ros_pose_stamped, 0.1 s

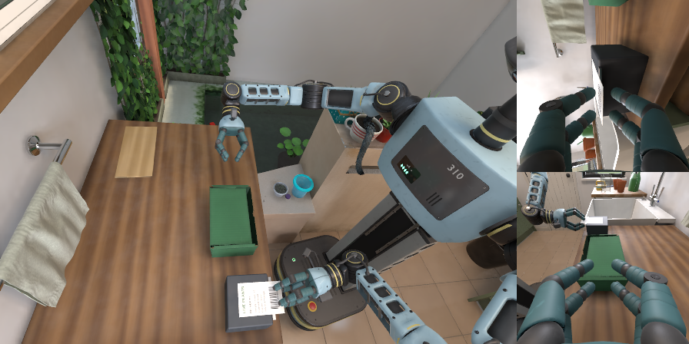R 523 -304 160, 17 89 -42, 98 -18 0, 23, tips 18 -20 132, 19 19 131, -19 19 131, -19 -19 131. L 490 115 74, 98 2 -20, -20 4 -98, 20, tips 19 18 131, 19 -18 130, -19 -18 130, -19 17 131. Base. Camera 707 202 743, -33 -56 -76, -94 30 18
right_pose: {position: {x: 0.5230, y: -0.3037, z: 0.1602}, orientation: {x: -0.648, y: -0.539, z: -0.414, w: 0.343}}
right_gripper: {position: 0.0230}
right_thumb: {thumb_x: 0.0185, thumb_y: -0.0198, thumb_z: 0.1317}
right_index: {index_x: 0.0186, index_y: 0.0194, index_z: 0.1309}
right_middle: {middle_x: -0.0186, middle_y: 0.0194, middle_z: 0.1309}
right_ring: {ring_x: -0.0186, ring_y: -0.0192, ring_z: 0.1311}
left_pose: {position: {x: 0.4896, y: 0.1145, z: 0.0739}, orientation: {x: -0.542, y: 0.554, z: -0.431, w: 0.461}}
left_gripper: {position: 0.0197}
left_thumb: {thumb_x: 0.0185, thumb_y: 0.0184, thumb_z: 0.1307}
left_index: {index_x: 0.0186, index_y: -0.0176, index_z: 0.1304}
left_middle: {middle_x: -0.0186, middle_y: -0.0176, middle_z: 0.1304}
left_ring: {ring_x: -0.0186, ring_y: 0.0175, ring_z: 0.1306}
base: {forward: 0.0000, left: 0.0000, turn_left: 0.000}

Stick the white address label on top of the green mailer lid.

right_pose: {position: {x: 0.5228, y: -0.3038, z: 0.1602}, orientation: {x: -0.649, y: -0.539, z: -0.413, w: 0.343}}
right_gripper: {position: 0.0227}
right_index: {index_x: 0.0186, index_y: 0.0197, index_z: 0.1313}
right_middle: {middle_x: -0.0186, middle_y: 0.0197, middle_z: 0.1313}
right_ring: {ring_x: -0.0186, ring_y: -0.0189, ring_z: 0.1315}
left_pose: {position: {x: 0.4917, y: 0.1147, z: 0.0735}, orientation: {x: -0.542, y: 0.555, z: -0.432, w: 0.460}}
left_thumb: {thumb_x: 0.0185, thumb_y: 0.0179, thumb_z: 0.1318}
left_index: {index_x: 0.0186, index_y: -0.0186, index_z: 0.1305}
left_middle: {middle_x: -0.0186, middle_y: -0.0186, middle_z: 0.1306}
left_ring: {ring_x: -0.0186, ring_y: 0.0187, ring_z: 0.1308}
base: {forward: 0.0001, left: 0.0000, turn_left: 0.000}
